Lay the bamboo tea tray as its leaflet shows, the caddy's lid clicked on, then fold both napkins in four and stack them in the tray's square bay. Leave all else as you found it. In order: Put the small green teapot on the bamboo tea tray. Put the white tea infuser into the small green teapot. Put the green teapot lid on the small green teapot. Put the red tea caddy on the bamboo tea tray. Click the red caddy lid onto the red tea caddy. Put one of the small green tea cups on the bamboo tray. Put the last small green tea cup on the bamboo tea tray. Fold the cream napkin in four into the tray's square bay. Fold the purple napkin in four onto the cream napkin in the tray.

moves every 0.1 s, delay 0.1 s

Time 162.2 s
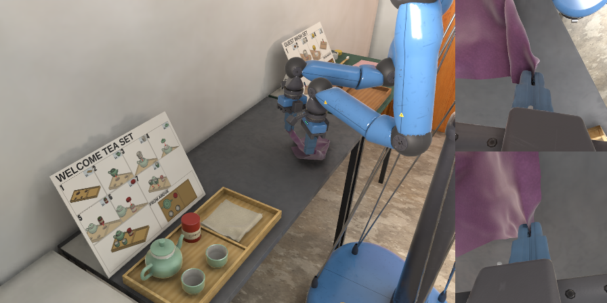C533 R559687590496600491406493467002e640638590 L567687550494600508516509402002e617638481

R519472514492515502500 L499472502507510504500
R520475513492515502500 L498475502508510504500
R520477513492515503500 L498476503508509504500
R520477512492516504500 L497476504508509503500
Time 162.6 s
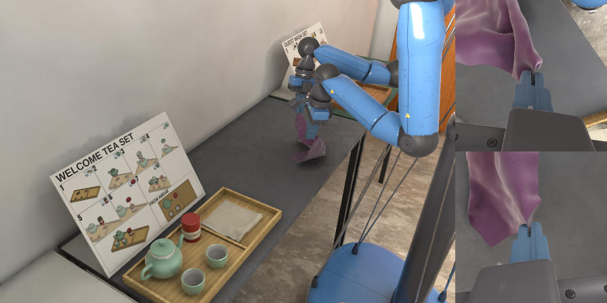C533 R566676596490598482402487488002e649640592 L567676551491598519503520402002e621637478

R520477512493516504500 L497477504508510503500
R521477511493515504500 L496477505508510502500
R522476510493515505500 L496477506508509502500
R521477509494515506500 L496476507508509501500
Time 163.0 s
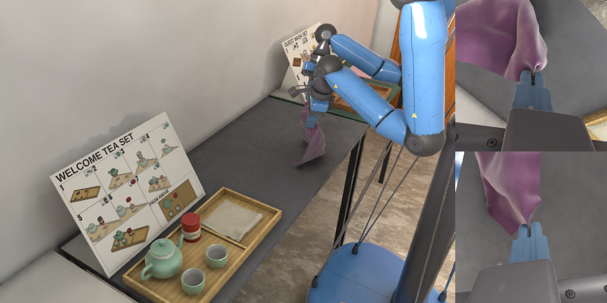C533 R576666601477594475403480513002e660641590 L565666553492594533488531406002e623637480

R521477508494515506500 L496476507509510501500
R522477507494515506500 L495477508509510500500
R522477506495515506500 L494477509508509500500
R520479505496514506500 L495478509508508499500
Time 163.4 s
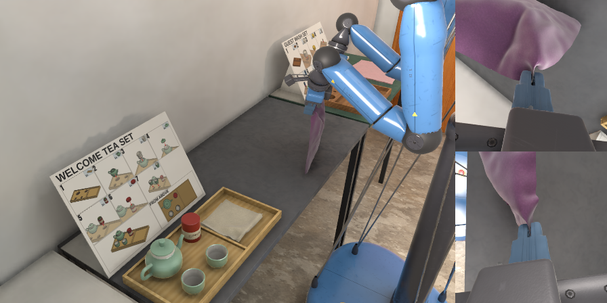C533 R585655604462589474411473537002e670641585 L563655556497589546474543414002e621638486

R517482504496512505500 L496481508507508499500
R512487503497508504500 L497487506505506499500
R507492502499505502500 L498493504503503499500
L499497502
